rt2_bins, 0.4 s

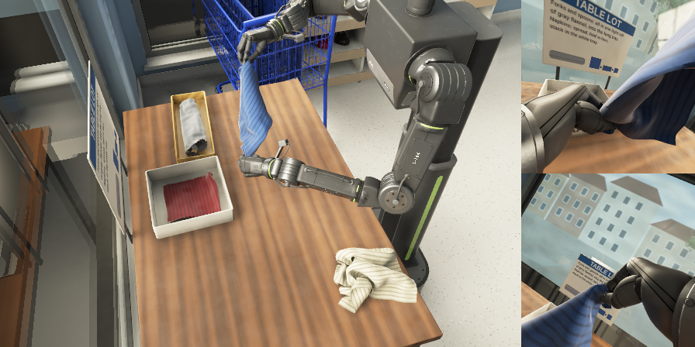R 487 -130 1213, 56 38 -74, 75 14 64, 0, tips 11 32 105, 16 41 105, 4 39 106, -11 38 102, -23 40 92. L 522 -21 941, 10 -87 -48, -99 -4 -12, 0, tips 12 -32 106, 14 -43 106, 3 -40 106, -11 -39 102, -24 -40 92. Base. Camera 633 936 1906, -11 -67 -74, -98 20 -3

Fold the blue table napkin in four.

0 129 119 112 131 137 132 255 128 128 128 128 128 128 128 128 128 128 128 128 128 128 128 124 165 140 148 118 126 255 128 128 128 128 128 128 128 128 128 128 128 128 128 128 128 128 128 128
